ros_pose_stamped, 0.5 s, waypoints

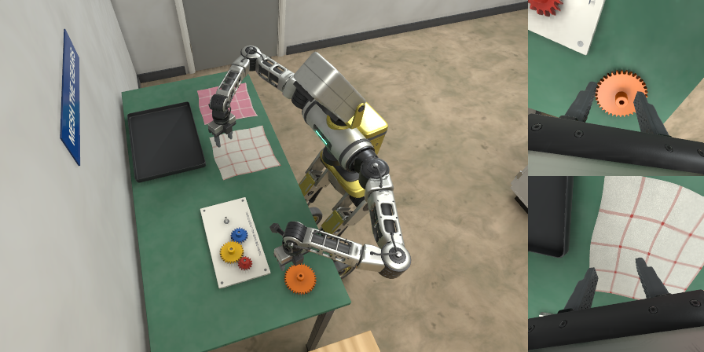R 380 -314 103, 0 0 -100, -95 -31 0, 56. L 397 296 87, 1 0 -100, -100 -3 -1, 56. Base. Camera 702 706 1259, -27 -53 -80, -89 45 0
right_pose: {position: {x: 0.3804, y: -0.3143, z: 0.1030}, orientation: {x: -0.809, y: 0.588, z: -0.002, w: 0.001}}
right_gripper: {position: 0.0564}
left_pose: {position: {x: 0.3970, y: 0.2959, z: 0.0873}, orientation: {x: -0.717, y: 0.697, z: -0.003, w: 0.001}}
left_gripper: {position: 0.0557}
base: {forward: 0.0000, left: 0.0000, turn_left: 0.000}

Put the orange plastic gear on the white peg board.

right_pose: {position: {x: 0.3804, y: -0.3143, z: 0.1029}, orientation: {x: -0.809, y: 0.588, z: -0.002, w: 0.001}}
left_pose: {position: {x: 0.3768, y: 0.3372, z: 0.0846}, orientation: {x: -0.707, y: 0.707, z: -0.002, w: 0.000}}
